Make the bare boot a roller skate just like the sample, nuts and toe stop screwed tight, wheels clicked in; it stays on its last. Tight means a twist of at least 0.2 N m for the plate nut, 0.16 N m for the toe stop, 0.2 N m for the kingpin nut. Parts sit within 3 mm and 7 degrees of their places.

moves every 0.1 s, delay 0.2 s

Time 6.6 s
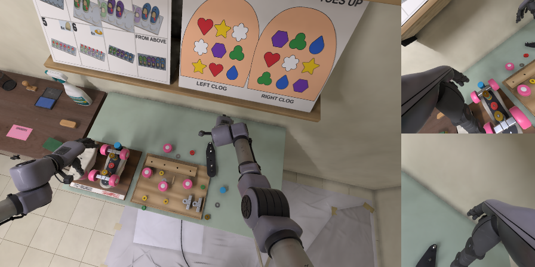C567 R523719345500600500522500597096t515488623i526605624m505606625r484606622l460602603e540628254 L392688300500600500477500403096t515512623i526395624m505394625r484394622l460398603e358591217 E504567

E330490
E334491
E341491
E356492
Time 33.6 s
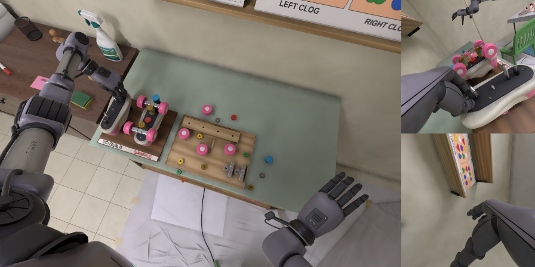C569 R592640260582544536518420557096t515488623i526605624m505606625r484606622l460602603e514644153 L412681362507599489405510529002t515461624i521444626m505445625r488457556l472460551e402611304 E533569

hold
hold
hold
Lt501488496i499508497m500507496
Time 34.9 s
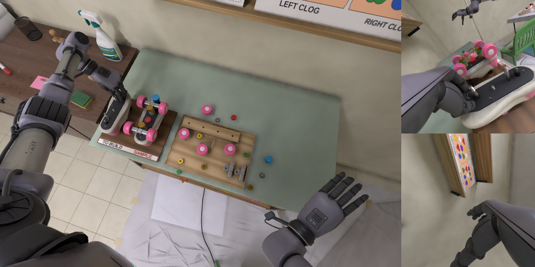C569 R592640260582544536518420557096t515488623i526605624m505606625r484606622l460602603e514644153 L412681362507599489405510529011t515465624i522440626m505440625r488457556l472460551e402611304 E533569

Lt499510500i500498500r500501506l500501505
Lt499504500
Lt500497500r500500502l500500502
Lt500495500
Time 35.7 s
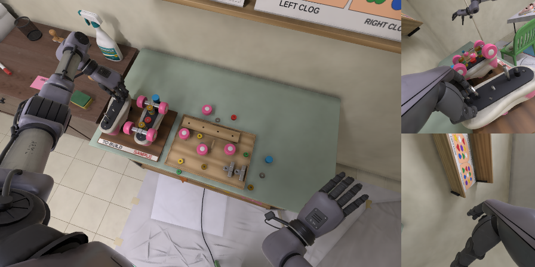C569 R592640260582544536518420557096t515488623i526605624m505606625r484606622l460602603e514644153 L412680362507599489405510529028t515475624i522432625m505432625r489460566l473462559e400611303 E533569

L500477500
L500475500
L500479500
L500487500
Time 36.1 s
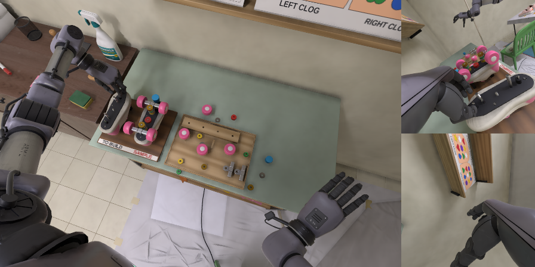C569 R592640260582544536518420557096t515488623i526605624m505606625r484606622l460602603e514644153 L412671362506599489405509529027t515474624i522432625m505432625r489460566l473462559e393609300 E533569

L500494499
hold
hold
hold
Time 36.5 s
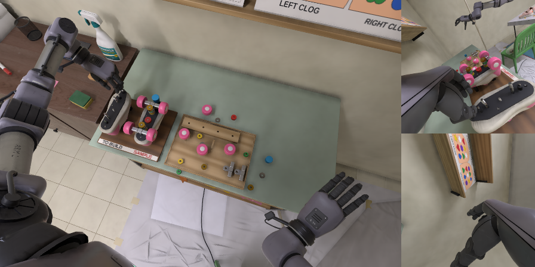C569 R592640260582544536518420557096t515488623i526605624m505606625r484606622l460602603e514644153 L412666362507599489405510529027t515474624i522432625m505432625r489460566l473462559e391607299 E533569

B500499501
B503493507
B509481517
B515468529
B520457539
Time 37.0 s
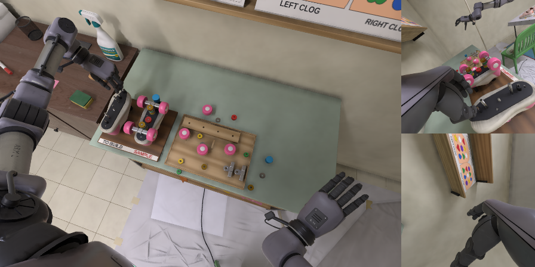C569 R593641261581544537518420557096t515488623i526605624m505606625r484606622l460602603e518644153 L411665361507599489404510528027t515474624i522432625m505432625r489460566l473462559e392607297 E533569

B523451545
B525448548
B524450546
B522455542
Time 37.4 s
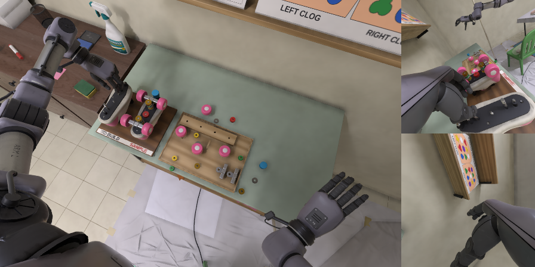C569 R595643261581544539516420558096t515488623i526605624m505606625r484606622l460602603e524647152 L411668357507599489404510525027t515474624i522432625m505432625r489460566l473462559e394610292 E533569

B517463534
B511475523
B505489511
hold
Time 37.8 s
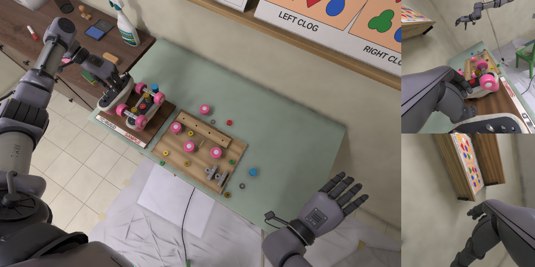C569 R597640260581544538517420557096t515488623i526605624m505606625r484606622l460602603e522645152 L416666359507599489404510527027t515474624i522432625m505432625r489460566l473462559e395607295 E533569

hold
hold
hold
hold
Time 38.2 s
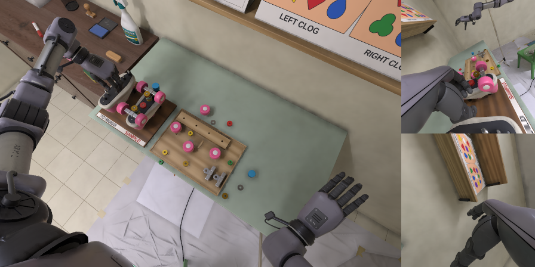C569 R593644258582544536518420557096t515488623i526605624m505606625r484606622l460602603e514648152 L414669362507599489405510529027t515474624i522432625m505432625r489460566l473462559e392611299 E533569

hold
L507500499500499500500t500504500i500496500m500496500
L516500498t500505500i500495500m500495500
L526499496501498500500
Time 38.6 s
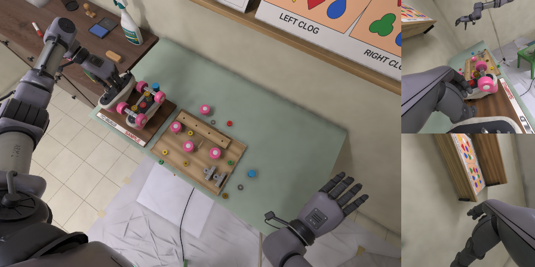C569 R594644258582544536518420557096t515488623i526605624m505606625r484606622l460602603e515648152 L414669362507599489405510529027t515474624i522432625m505432625r489460566l473462559e392611299 E533569

L536498495501496501500
L545498493501495501500
L553498492501494500500
L557499491501494500500t500500501
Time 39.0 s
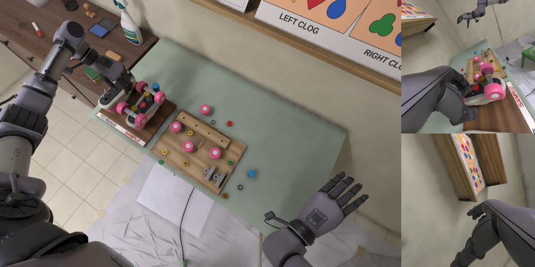C569 R593644258582544536518420557096t515488623i526605624m505606625r484606622l460602603e514648152 L427669360506599490403508525037t515479624i523427625m505427625r489460566l473462559e391615295 E533569

L557498492501494500500
L557498492501494500500
L558499492501494501500
L559500492501494501500
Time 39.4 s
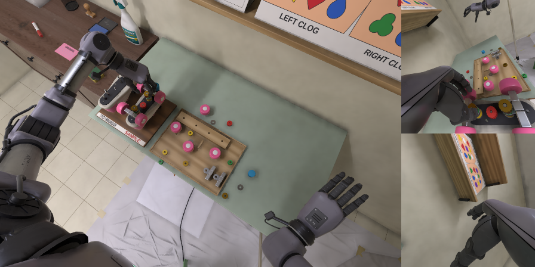C569 R594644258582544536518420557096t515488623i526605624m505606625r484606622l460602603e514648152 L452668356506600493402507516037t515479625i523427625m505427625r489460566l473462559e399625292 E533569

L560500492502494501500
L559501492502494501500
L557504492501494501500
L554513492501494501500
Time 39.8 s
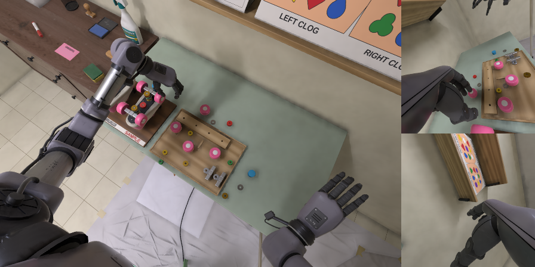C569 R594644258582544536518420557096t515488623i526605624m505606625r484606622l460602603e514648152 L478668353504600495400505507037t515479625i523427625m505427625r489460566l473462559e421637288 E533569

L552523493501494501500
L547532493502494501500
L545538494502494501500
L542540494501494502500
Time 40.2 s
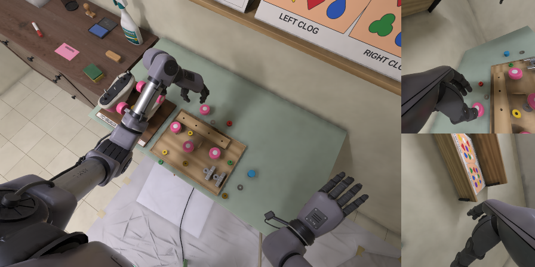C569 R593644258582544536518420557096t515488623i526605624m505606625r484606622l460602603e514648152 L502675349504600496400504497037t515479625i523427625m505427625r489460566l473462559e446643281 E533569

L542540494502494502500
L541539494502494501500
L538539494502494501500
L533533495502495501500
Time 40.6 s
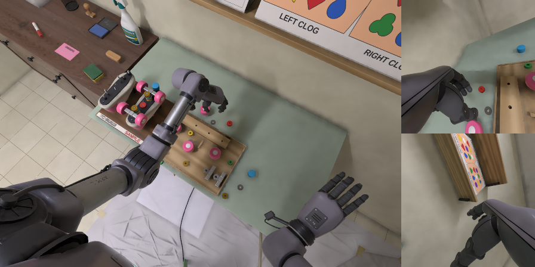C569 R594644258582544536518420557096t515488623i526605624m505606625r484606622l460602603e514648152 L521692347502600498401501488037t515479625i523427625m505427625r489460566l473462559e464642275 E533569

L527526496502496501500
L519520498501497501500
L511513499501498500500
L504507500
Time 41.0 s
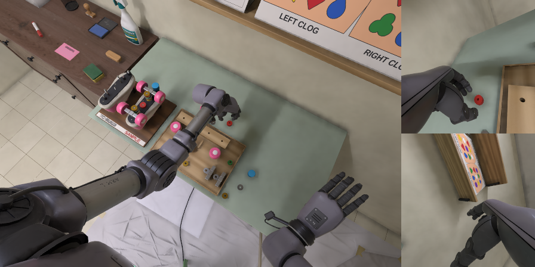C569 R594644258582544536518420557096t515488623i526605624m505606625r484606622l460602603e514648152 L535705344500600499402500481037t515479625i523427625m505427625r489460566l473462559e474638275 E533569

hold
hold
hold
L500500500
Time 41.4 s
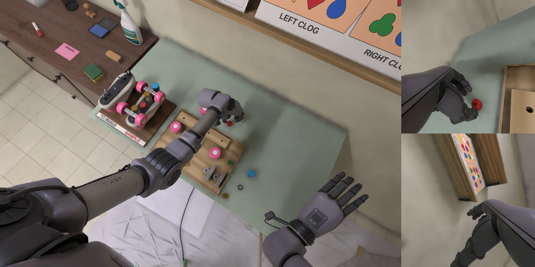C569 R594644258582544536518420557096t515488623i526605624m505606625r484606622l460602603e514648152 L537707344500600500402500480037t515479625i523427625m505427625r489460566l473462559e475637275 E533569

L500501500
L500505500
L500509500
L500512500
L500514500500499501500
L500512501
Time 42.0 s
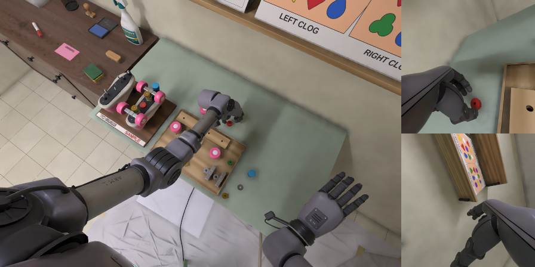C569 R593644258582544536518420557096t515488623i526605624m505606625r484606622l460602603e514648152 L537710344500600500402500480037t515479625i523427625m505427625r489460566l473462559e475636276 E533569

L500508500
L499505500
hold
hold
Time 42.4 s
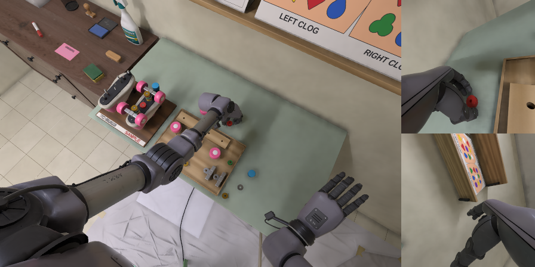C569 R594644259582544536518420557096t515488623i526605624m505606625r484606622l460602603e514648152 L537715344499600500402499479037t515479625i523427625m505427625r489460566l473462559e476635278 E533569

Lt500497499i500501500m500502500
Lt500494500i500504500m500505500
hold
Li500504500m500505500
Lt500494500i500504500m500505500
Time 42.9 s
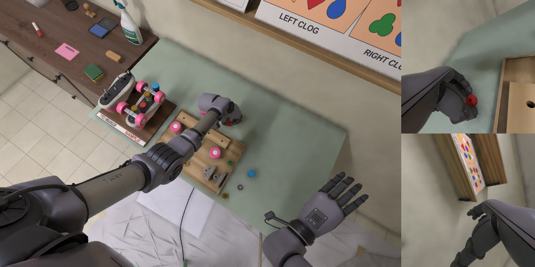C569 R594644258582544536518420557096t515488623i526605624m505606625r484606622l460602603e514648152 L537715344499600500402499479030t515476625i523430625m505431625r489460566l473462559e476635278 E533569

Lt500493499i500504500m500505500
Lt500493499i500504500m500505500
Lt500493499i500505500m500505500
Lt500497499i500501500m500501499
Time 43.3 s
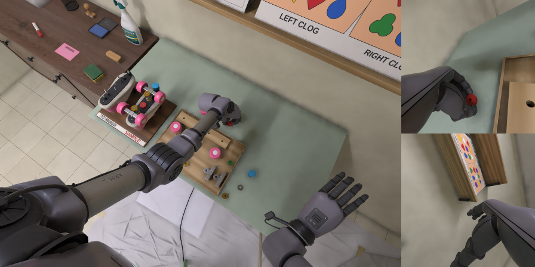C569 R594644258582544536518420557096t515488623i526605624m505606625r484606622l460602603e515648152 L537715344499600500402499479022t515473625i522435625m505437626r489460566l473462559e476635278 E533569

L500500499t501491497i500502499m500503498r500500499l500500499
L499494499500499499500t501485496i500505498m500505497r500500497l500500497
L497485501500497499500t501485496i499507498m500507498
L487476503500491500500m500507497r500500497
L475471506500484500500r500500497l500500498
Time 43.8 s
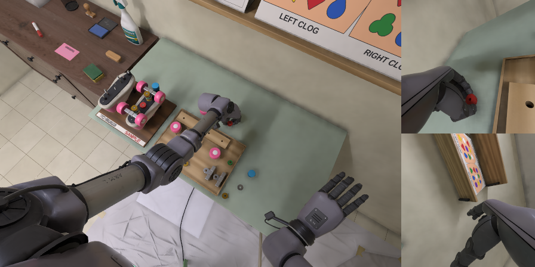C569 R594644258582544536518420557096t515488623i526605624m505606625r484606622l460602603e515648152 L537713344500600500402500478020t515470624i522435625m505437625r489460564l473462557e474637276 E533569

L465465507500477500500l500500498
L460460509500473500500r500500497l500500498
L458457510500472500500r500499497l500499498
L457457510499471501500
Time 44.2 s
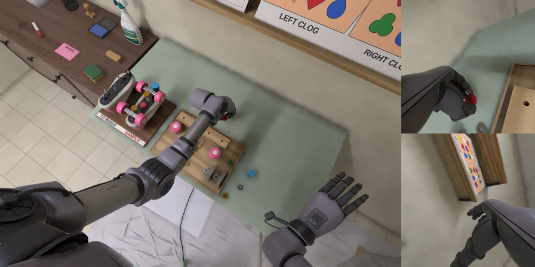C569 R593644258582544536518420557096t515488623i526605624m505606625r484606622l460602603e515648152 L525699347500600500412500453019t515470624i522435625m505437625r489460561l473462555e465646265 E533569

L457456510499471501500r500499498l500499498
L457457510500471500500
L455461511500471500500
L453466511499471501500r500499499l500499499
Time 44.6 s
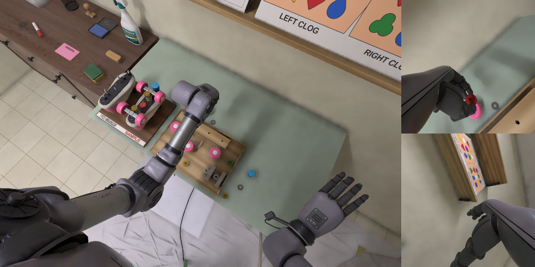C569 R594644258582544536518420557096t515488623i526605624m505606625r484606622l460602603e515648152 L507680351501600500440500420019t515470624i522435625m505437625r488459557l473461553e458649261 E533569

L450474512499471501500
L447481513500471501500
L443490514500471501500
L440496515500471501500
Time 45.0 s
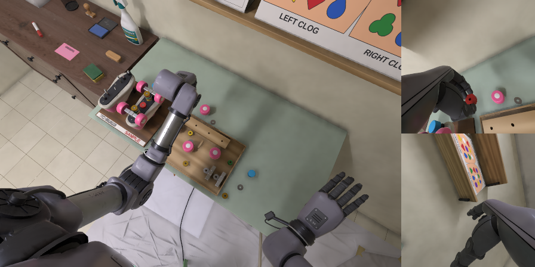C569 R594644259582544536518420557096t515488623i526605624m505606625r484606622l460602603e515648152 L486667356501600500480500402019t515470624i522435625m505437625r488458556l472460551e448650265 E533569

L440499514500472501500
L441500513500472501500
L439500514500471500500
L439500515500471500500
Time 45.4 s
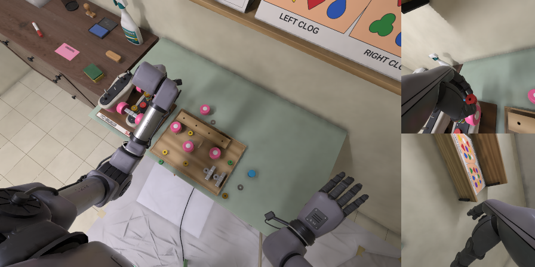C569 R594644258582544536518420557096t515488623i526605624m505606625r484606622l460602603e515648152 L460665362501600500523500403019t515470624i522435625m505437625r488458556l472460551e429647271 E533569

L440504514499471501500
L443509513499471501500
L447515512500472501500
L450520511500472501500
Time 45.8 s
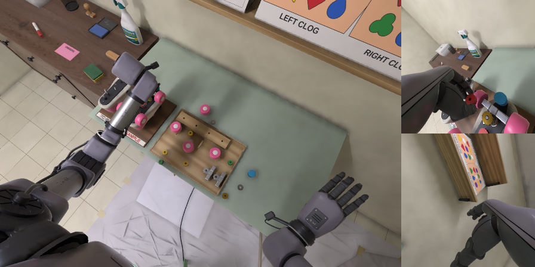C569 R593644258582544536518420557096t515488623i526605624m505606625r484606622l460602603e515648152 L434666368501600500562499422019t515470624i522435625m505437625r488458556l472460551e413641278 E533569

L456523510500475500500
L466521508501481500500
L477517505500487501500
L485512503500491501500
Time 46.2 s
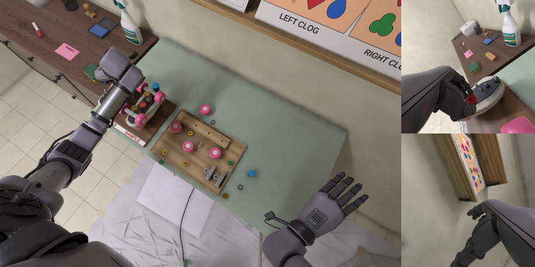C569 R593644259582544536518420557096t515488623i526605624m505606625r484606622l460602603e515648152 L413675373501600500587499451019t515470624i522435625m505437625r488458556l472460551e409636283 E533569

L494506502500495501500
hold
hold
L500500500
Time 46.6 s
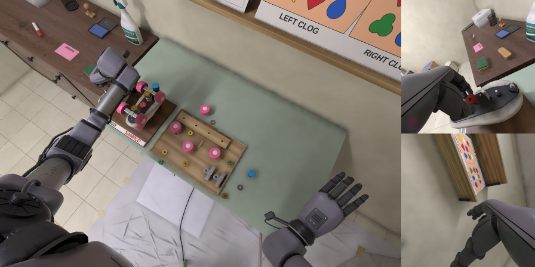C569 R593644258582544536518420557096t515488623i526605624m505606625r484606622l460602603e514648152 L407679374500600500593500462019t515470624i522435625m505437625r488458556l472460551e411636285 E533569

hold
L501502499501499500500
L502503499501498500500
L501504499
L500504500500499500500
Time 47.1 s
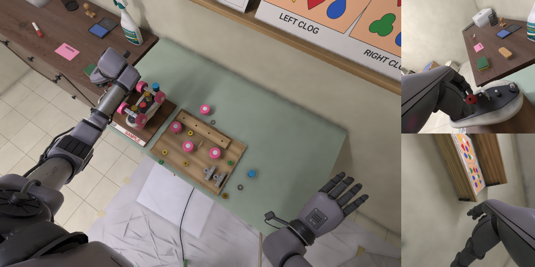C569 R593644258582544536518420557096t515488623i526605624m505606625r484606622l460602603e514648152 L408680374500600501593500463019t515470624i522435625m505437625r488458556l472460551e411636284 E533569

L500505500
L501505500
L501505500
L500504500t502487497i499508498m500506498r500499499l500499499
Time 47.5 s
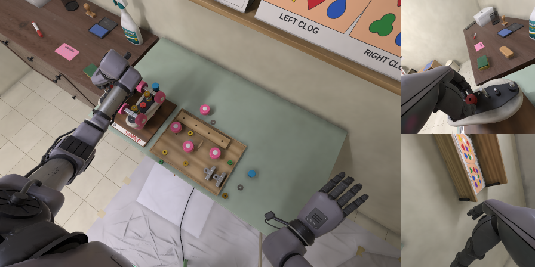C569 R594644258582544536518420557096t515488623i526605624m505606625r484606622l460602603e515648152 L408682374500600501593500464019t515470624i522435625m505437625r488458556l472460551e412637284 E533569

L500503500
hold
L500500500
hold
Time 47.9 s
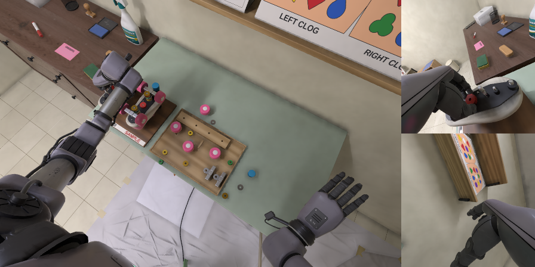C569 R593644258582544536518420557096t515488623i526605624m505606625r484606622l460602603e514648152 L408683374500600501593500464019t515471624i522436625m505437625r488457555l472459550e413637284 E533569

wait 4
L500500501500519500500
L500501502500539500500t503484495i499508497m500507497
L499501501500546500500
L500500501500546499500
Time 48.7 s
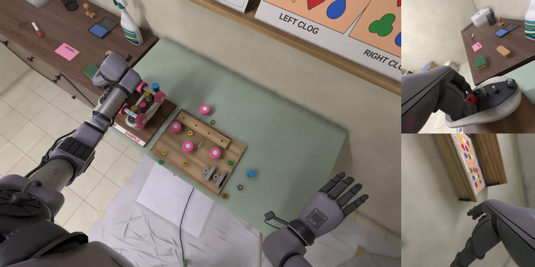C569 R594644259582544536518420557096t515488623i526605624m505606625r484606622l460602603e515648152 L408683374500600500585500447019t515471624i522436625m505437625r488457555l472459550e404636280 E533569

L501500501501546499500t502483495
L502500501501543499500
L502499501501527499500
hold
